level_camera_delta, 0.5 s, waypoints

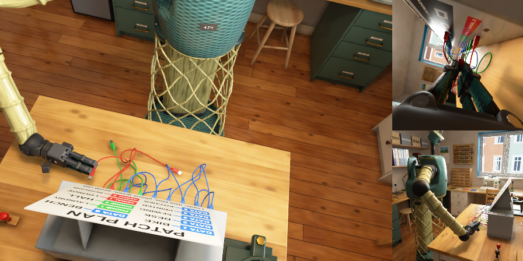R -258 1056 427, 94 0 -34, 0 100 0, 11. Base. Camera 1146, 10 86 49, 99 -12 0

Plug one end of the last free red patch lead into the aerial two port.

R492531453500501500489 B500500500
